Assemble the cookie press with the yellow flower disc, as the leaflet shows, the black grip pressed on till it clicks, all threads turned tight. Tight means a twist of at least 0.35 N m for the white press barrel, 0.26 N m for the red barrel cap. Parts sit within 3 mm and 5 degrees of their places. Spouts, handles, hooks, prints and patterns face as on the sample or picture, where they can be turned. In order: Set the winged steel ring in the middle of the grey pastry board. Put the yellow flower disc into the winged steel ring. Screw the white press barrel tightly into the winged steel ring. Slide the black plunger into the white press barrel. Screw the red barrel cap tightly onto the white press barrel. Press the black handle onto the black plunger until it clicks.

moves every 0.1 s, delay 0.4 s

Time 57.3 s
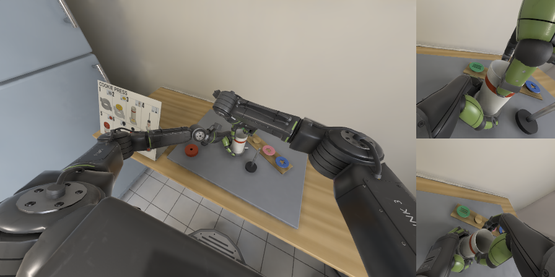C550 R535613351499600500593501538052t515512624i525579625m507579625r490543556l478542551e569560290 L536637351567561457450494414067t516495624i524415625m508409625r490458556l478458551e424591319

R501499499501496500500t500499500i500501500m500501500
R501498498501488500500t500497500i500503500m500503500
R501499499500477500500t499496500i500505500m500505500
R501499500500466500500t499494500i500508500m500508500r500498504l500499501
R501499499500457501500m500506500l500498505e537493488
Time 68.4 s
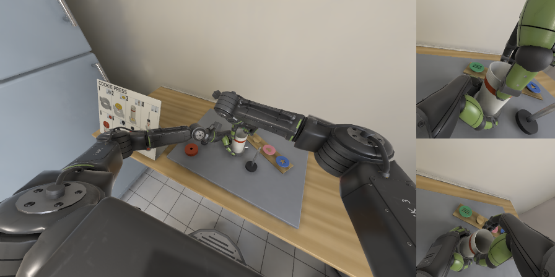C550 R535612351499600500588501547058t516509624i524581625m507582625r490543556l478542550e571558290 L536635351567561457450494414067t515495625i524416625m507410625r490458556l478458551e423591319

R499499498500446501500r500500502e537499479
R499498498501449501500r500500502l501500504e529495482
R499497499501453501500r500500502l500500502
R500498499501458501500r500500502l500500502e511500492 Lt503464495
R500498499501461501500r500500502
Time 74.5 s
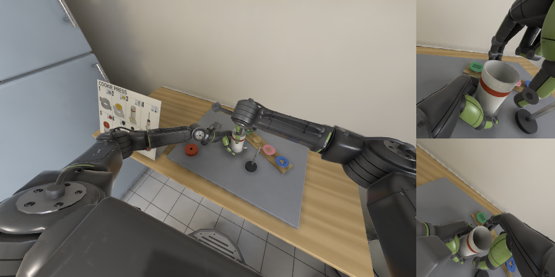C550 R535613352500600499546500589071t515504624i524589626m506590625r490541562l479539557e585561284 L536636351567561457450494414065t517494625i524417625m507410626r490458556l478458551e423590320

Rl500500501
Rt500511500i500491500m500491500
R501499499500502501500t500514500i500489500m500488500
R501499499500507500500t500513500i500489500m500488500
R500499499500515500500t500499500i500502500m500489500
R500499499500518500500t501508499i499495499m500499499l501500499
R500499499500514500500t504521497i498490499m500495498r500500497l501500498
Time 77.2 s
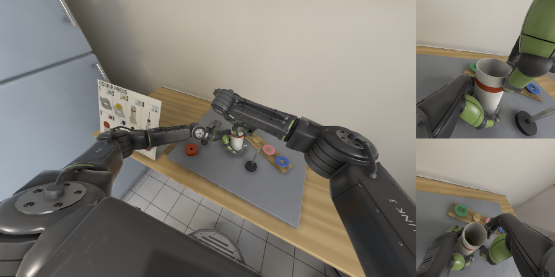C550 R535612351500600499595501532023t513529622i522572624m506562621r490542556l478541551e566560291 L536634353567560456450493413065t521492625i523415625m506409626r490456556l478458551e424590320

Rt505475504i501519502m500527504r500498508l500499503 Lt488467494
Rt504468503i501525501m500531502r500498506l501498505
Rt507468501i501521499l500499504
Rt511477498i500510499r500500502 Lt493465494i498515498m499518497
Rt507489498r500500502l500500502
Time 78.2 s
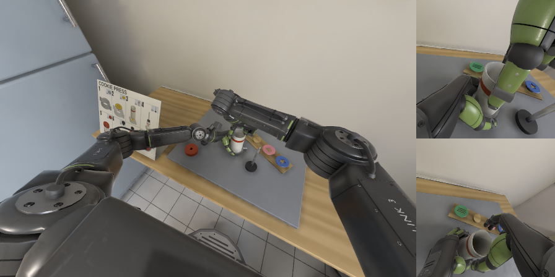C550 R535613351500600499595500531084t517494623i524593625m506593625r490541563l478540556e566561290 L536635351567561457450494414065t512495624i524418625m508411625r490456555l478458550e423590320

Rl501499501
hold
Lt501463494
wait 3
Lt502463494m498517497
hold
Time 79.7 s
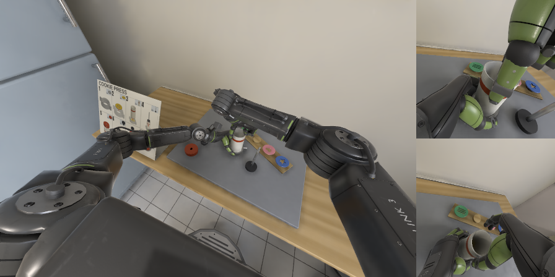C550 R535613352500600500595500531078t516500624i524593625m506593625r490540566l479539560e566561291 L536636351567561457450494414065t515495624i524418625m507410625r490456555l478458550e423590320

R497499502500484500500t500515500i500492500m500493499r500500499l500500499 Lt500503500i500496500m500496500
R499499501500475500500t501528496i499486499m500486498r500500497l500500498 L499499500499502500500t500506500i500488500m500492500r500501502l500501501
R500499499500466500500t500497500i500501500m500501500r500500501l500500501e531495492 L498499501499504500500t500508500i499486500m499489500r500501502l501503503
R502499498500458500500t499490500l500500501 L498499501500505500500t500505500i499490500m498489500r500503507l500501504
R502499499500451501500t499486500i501507500r500500502e543494484 L499499500500505500500m497490499r500501504l501501503
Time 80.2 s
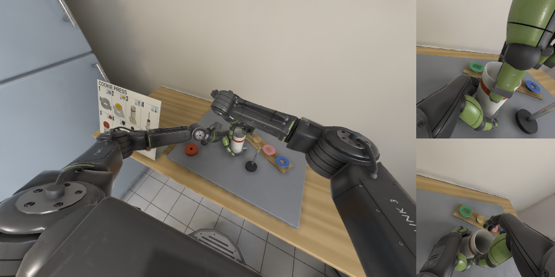C550 R534613352500600499590501543066t515507625i524589626m506589625r490540566l479539559e567560290 L536636351567561457450494414070t515497624i525416625m508409625r490456555l478458550e423590320

R501499499500448501500t500493499i500503499 L499499500500505500500t500499500r500502506l501500506
R500499498500448501500t500499499 L498500500500504500500i500501500r500501505
R500499498500451501500i500499500e529500483 Lm498496500r500502503
R500498499501455501500e520494488 Lr500500502l500500502
R500498500501458501500 Lm497498500
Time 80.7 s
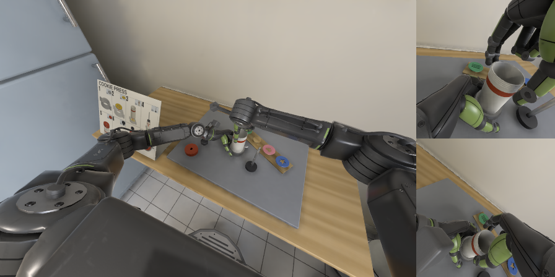C550 R533613353500600499538501592070t515504625i524589626m506589625r490540566l478539560e584558285 L535635352563561452444494418088t515504624i524403626m507399625r490459561l478460554e424591320

R500499500500460501500 Lm497499500
R500499500500462501500
R500499499500462500500 Lm497500500
R500499498500462500500 Lm497500500
R500499498500462500500 L500500499m498501500
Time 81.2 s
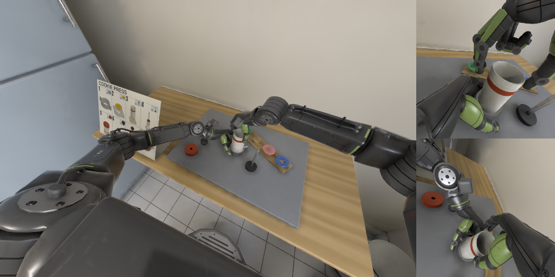C550 R533612353500600499455501589069t515505624i524588625m506589625r490540566l478539560e597556278 L534635352562561451441494419088t515504624i524404626m507397625r490460566l479461560e424592319

R499499498501467501500
R499499498501474501500 Lm498501500
R500499498500485500500t500501501 Lm498502501
hold
hold
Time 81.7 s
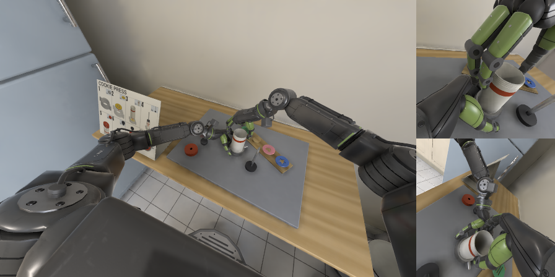C550 R533612353500600499408500540069t515504624i524588625m506589625r490540566l478539560e593563280 L534635352562561451441495419088t515504624i524404626m506397625r490460566l479461560e424592319

Lm498503500
Rt499500500i500495500m500495500 L500500499499500501500t500495500i500504500m499505500
R503499498501500499500t500499500 L502500498m500505500
R504499497i500495500m500495500 L503501498499500502500t500495500i500504500m500505500
R504499497i500495500m500495500 L504501497t500495500i500504500m500505500
R503499497t500499500i500495500m500495500 Lt500495500i500504500m499506500
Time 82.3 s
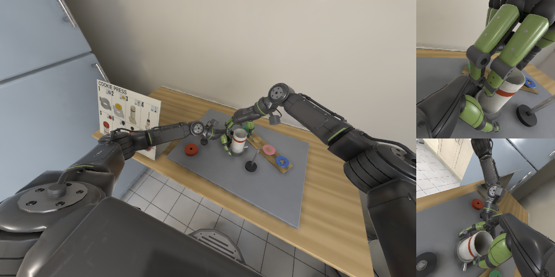C550 R533612352499600499403499523070t515504625i524588625m506589625r490540566l478539560e587565282 L534635352562561451441495419088t515504624i524404626m506398626r490460566l479461560e424592319

Ri500495500m500495500 Lt500495500i500504500
Ri500495500m500495500 L502500496t501500500i500504500m499506501
Rt500503500i500498500m500498500 Li500504500m499506501
Rt501517500i499493499m500493499r500500498l501500498 Li500499500m499506501
Rt502532497i498486498m500487497r500500497l501500497
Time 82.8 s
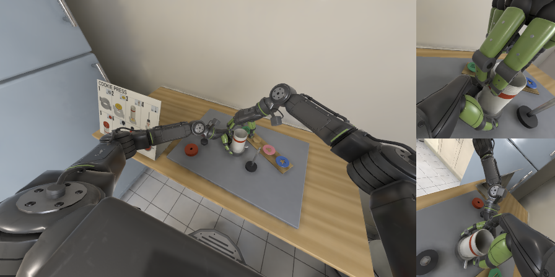C550 R534612352500600500403500523063t515503625i524581625m506582625r490540566l478539560e589564282 L535635353562561450442493419076t515497624i524410626m507401625r490460566l479461560e425591320

Rt502539493i498481496m500483495r500500497 Lm499505500
Rt502535493m500483494r500500497l501500497 Lt500499500m499500500
Rt502539490i498476494m500478493r500500497 Lt500482500i500508500m499508500r500500499l500500499
Rr500500497l500500498 Lt502467496i499516499m499516499r500500497l500500497
R501498499500501500500r500500497l500500498e499496501 Lt503458492i499521498m499521498l501500497
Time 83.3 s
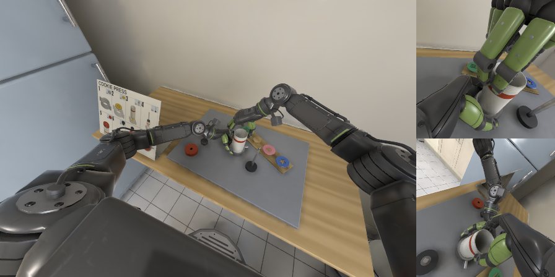C550 R534612352500600500403500523053t516510625i524578625m506578625r490540564l479539558e589565281 L535635352562561450442493419074t515497624i524411626m507404625r490460566l479461560e425591320

R500498498500505500500t503539490i498477495l500500498 Li498521498r500500497
R501498498501509500500t503540490i498478495r500501497l500501498 Lt503459491i498524497m499522497r500500497l501499498
R501498498501511500500 Ll500500498
R501498498500511500500 Lr500500497l500500498
Rt509540490r499501499l500501499 Lr500500497l500500498
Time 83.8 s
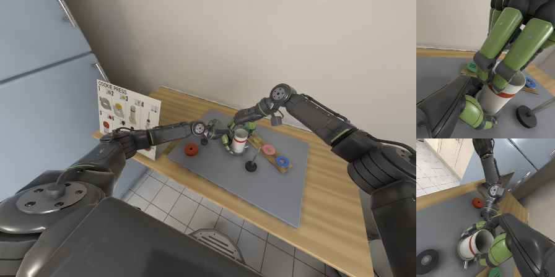C550 R534612352500600500403500523051t515510625i524576625m507576625r490540560l479539554e589564282 L535635352562561450441493419068t515493624i524412625m507407625r490460563l479461557e425592320

R501498499
Rt512540490m498478493l500501499 Lr499499498l500499498
Rt513540490r500501499l500501499
R501498498500503500500
R501498498500509500500 Lr500499499l500499498
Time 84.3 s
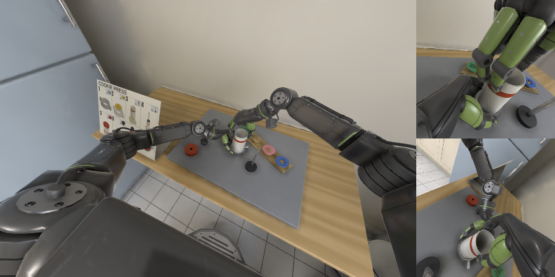C550 R534613352500600500408500538050t509510624i526574625m508577625r490541557l479540552e593563279 L535636352561561450441493419067t515492625i524412625m507407625r491460560l479460554e425592320

R501498499501513500500t513541490i496479495r500501499
R501498499501510500500
R501498499t515541490m498478493 Lt506460491m498522497r500499499
R501498499500502500500t516541489i495479494
hold
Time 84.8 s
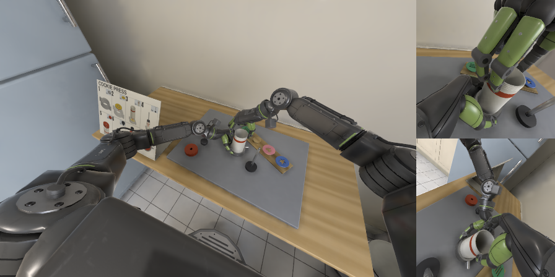C550 R534613351500600499409500542050t511510624i526574625m507577625r490542556l478542551e594563279 L535636352561561449441493420067t514492624i524412625m508407625r490459557l478459552e425592320

Rt513529495i496485497m499484496
Rt503509500i499495499m500495499 Lt508460491r500499499
Rt499499500i501501500m500501500
R501498499500503500500t499497500i501503500m500503500
R501497499t501496500i500507500m500505500r500500501
R500495499499503501500t504487499i500520499m500518499r500497503l500499501
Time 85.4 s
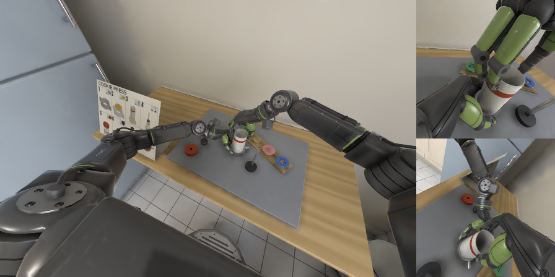C550 R534612351500600500412500548051t511510624i525575625m507577625r490543556l478542551e595563278 L535635352561561449440492420067t513492624i524412625m508407625r490458556l478459551e426592320

R500491499497504501500t504488499i498519499m500516499r500498506l501498505
R500487499496506502500t504493500i498512500m499511500r500499504l500498504
R500484499496509503500t502500500m499502500r500500507l501498506e501489501
R502483498494512504500
R503483497493513506500i499499500l501500504
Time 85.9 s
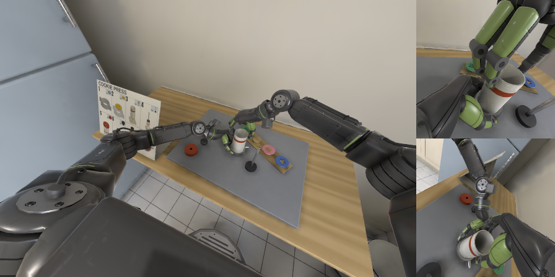C550 R534611352499600499414500551065t511504624i526583626m507584626r490542557l478542551e595562278 L535636352561561450441493420068t515492625i524412625m508407625r490457556l478459551e425592320

R504485495493515507500r500500502l500500502
R505486493493516507500
R506487492493516508500
R507488491494515508500t500501500
R506491490495514508500
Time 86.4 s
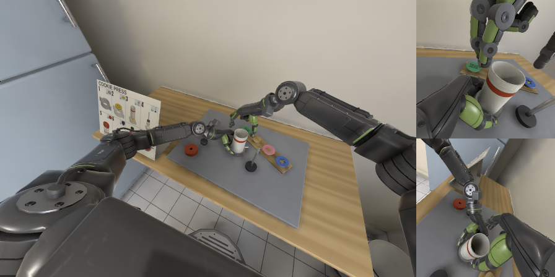C550 R535604351492599490425500566082t515498624i524595626m506595625r490540565l479539558e597557278 L535636352562561450441493419068t515492625i524412625m508407625r490457556l478459551e425592320

R505493491496512507500
R504497493497509505500
R503499495498505503500
R501500496e502499498
R500499498e500498500
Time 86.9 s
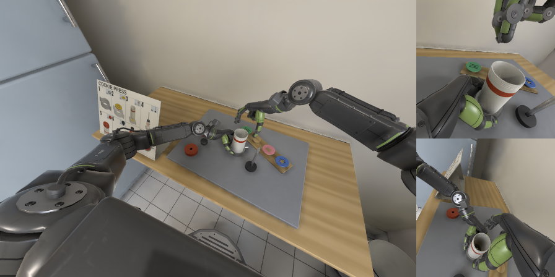C550 R537597347472595483448500586081t515499624i524595625m506595625r490540566l478539559e605556271 L535636352562561450441493419068t515492625i524412625m508407625r490457556l478459551e425592320

R500498499500500500500e499499501
Re499500501
hold
hold
hold
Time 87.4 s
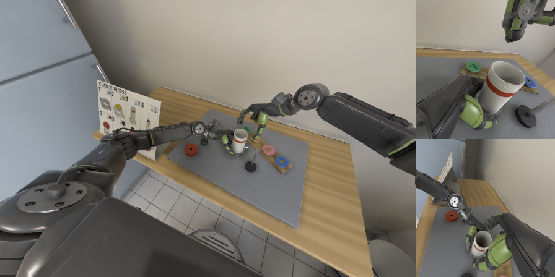C550 R538597345468593483454501589081t515499624i524595625m506595625r490540566l478539559e607556269 L535636352561561450441493419067t516492625i524412625m508408625r490457556l478459551e425592320

Rt501498500i499502500m500493499
Rt500495500i496506500m499470489
Rt500491500i493509499m499456471
Rt500491499i493508498m500459459
Rm501477464
Rm501492480
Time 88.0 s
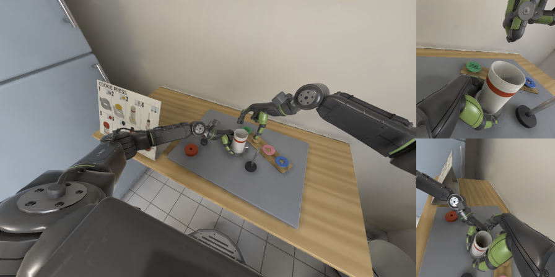C550 R538597345468593483454501589080t515498624i523596625m506591625r490540566l478539559e607556269 L535636352562561450441493419067t516492625i524412625m508408625r490457556l478459551e425592320

Rm500498492
Rt500499500m500500494
hold
Rt500506501i499497500
R501500497499502501500t500516501i499489500
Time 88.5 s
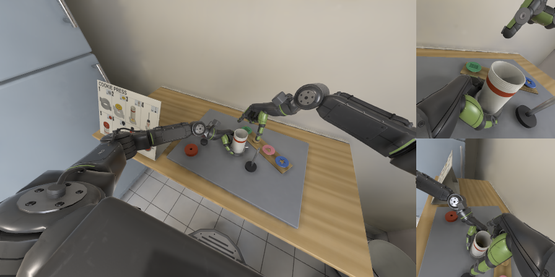C550 R538597345468593483454501589069t515488623i515602625m506544579r490540566l478539559e607556269 L535636352562561450441493419067t516492625i524412625m508408625r490457556l478459551e425592320

R503500495499504503500t500515501i500490500
R507500492498507505500t500513500
R510499489498510507500t500513500i500492499
R512499486497512508500t500513500i500489500
R513499484497514509500t500513500i500488500
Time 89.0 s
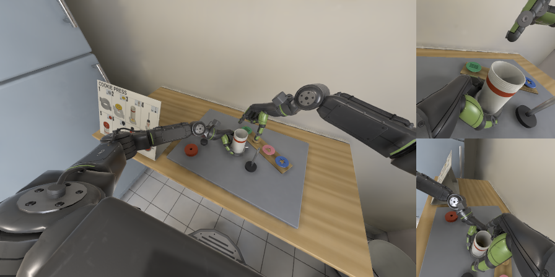C550 R538597345466592482456501590056t515498624i515593627m506544574r490540566l478539559e607556269 L535636352562561450441493419067t516492625i524412625m508408625r490457556l478459551e425592320

R513499484497515510500t500504500
R513500484498515511500t501507499i501492499m500500499r500500499l500500499
R513502484499514511500t500499500i500498500m501500500r499500500l501500500
R513503484499514510500t500502500i500497500r499500500e515503472
R513504484499514510500t501510498i501488498m500500499r500500499l501500500e513502473
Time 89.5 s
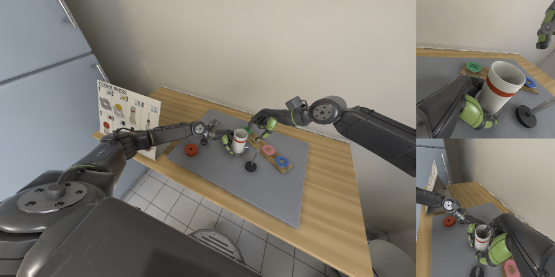C550 R543597339450586487476500597030t515517624i515579625m506544574r490540566l478539559e615558260 L535636352562561450441493419067t516492625i524412625m508408625r490457556l478459551e425592320

R512505484500514511500t500501500i500498500m500500501r501500500
R511509484500515511500t501510498i501490498m500500499r500500499
R510511486501515511500t499496501i499505501m500500501r500500501
R508511488502513510500i499504501l500500501
R505511490502511508500
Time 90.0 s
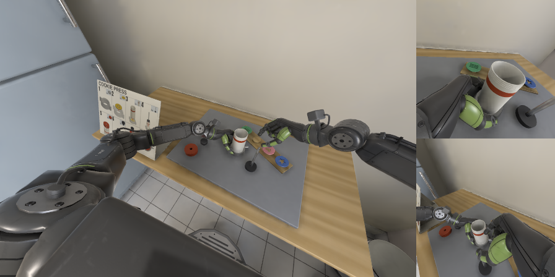C550 R550598332433574502503500600018t516523623i516569624m506544573r490540565l479539559e624559245 L535636352562561450441493419067t516492625i524412625m508408625r490457556l478459551e425592320

R503509493501508506500
R502506495501506504500
R501502497501503502500
hold
hold
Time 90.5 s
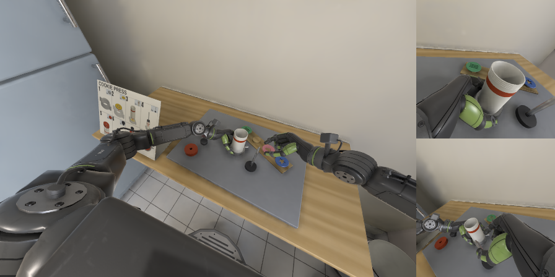C550 R554604326424561521527501596022t515521624i515573626m506544574r490540566l479539560e627567231 L535636352561561450441493419067t516492625i524412625m507408625r490457556l478459551e425592320

hold
hold
R498499500
R497499500
hold
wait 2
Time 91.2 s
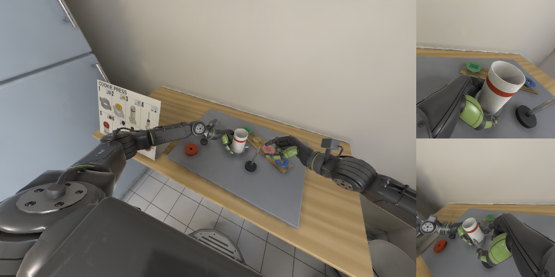C550 R555605326423559524530501595023t515521624i515573626m506544574r490540566l479539560e627570228 L535636352562561450441493419067t516492625i524412625m507408625r490457556l478459551e425592320

R494504501t500505500i500494500
R489508502500501500500
R487509503t500505500i500494500
R488507503t500504500i500494500
R491504502t500503500i500494500
R495502500t500503500i500494500
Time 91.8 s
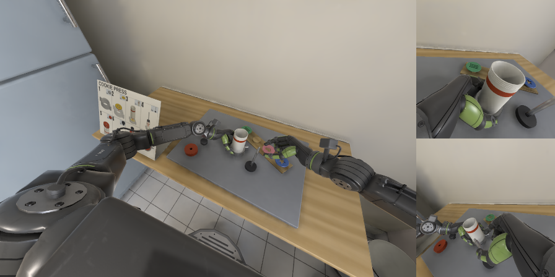C550 R553605326423559524530500595022t515521624i515572626m506544574r490540566l479539560e626571229 L535636352562561450441493419067t516492625i524412625m507408625r490457556l478459551e425592320

R498501499t500504500i501493500
Rt500504500i501494500
Rt500504500i501493500
Rt500504500i501493499
Rt500504500i501494499
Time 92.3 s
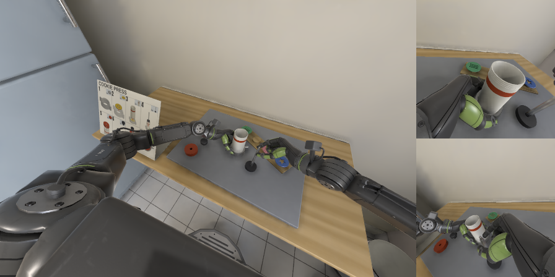C550 R549609328423559525531501595009t515528624i515562626m506544574r490540566l479539560e624577232 L535636352562561450441493419067t516492625i524412625m507408625r490457556l478459551e425592320

Rt500501500i500497499
Rt500507498i501492497m500500499r500500499l500500499
Rt501514495i502486494m500500497r500500497l500500497
R499498499t502521492i504480491l501500497 Lt504468495i498518499m499516499
R499496499500499500500t503530486i506471484m500500497r500500497 Lt501489500i499506500m500505500
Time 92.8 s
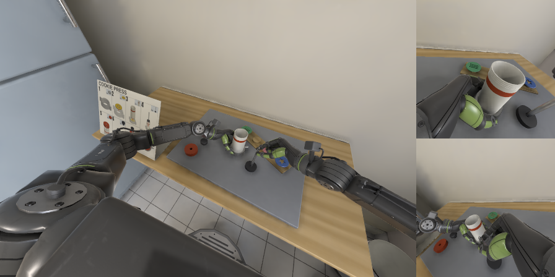C550 R549609328423559525531501595002t515532625i517554626m506544574r490540566l479539560e624577232 L535636352562561450441493419067t516492625i524412625m507408625r490457556l478459551e425592320

R499493500t504531485i507470483m500500497r500500497l501501497 Lt500501500i500499500m500499500
R500488500500498500500t504531486i507469483m500500497 L499498500t500503500i500497500m500497500
R499482500500496500500t504531486m500500497r500500497e504479507 L499497500t500504499i500495500m500495500
R499475502500493500500i507468482m500500497r500500497l500500498e505471509 L497492502t500518498i500484499m499485500r500502504l500501503
R499470504500490500500e504466511 L495487503t500516498i500486499m498486500
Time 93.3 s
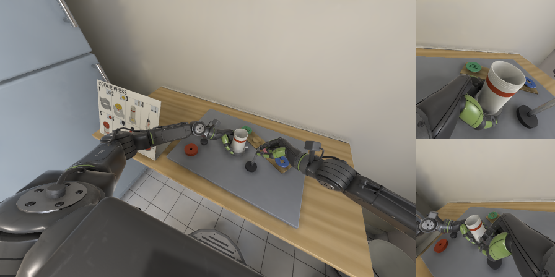C550 R548609328423559524531501595000t515534624i516553625m506544571r490540563l479539557e624576232 L535636352562561450441493419068t516493625i524412625m508408625r490457556l478459551e425592320

R498467506500489500500m500500497r500501497l500500498 L492482504502499501500t500510500i500493500m499492500r500502507l501502506
R497465507500489500500 L488481504503498503500m499502500l500501503
R495464508500489500500 L481482502506496507500t500498501m500505500r500500504
R494463510500488500500m500501498r500501499l500501499 L474486499508495510500r500500502l500500502
R493465511500488500500 L469489496510495512500m500502500r500500502
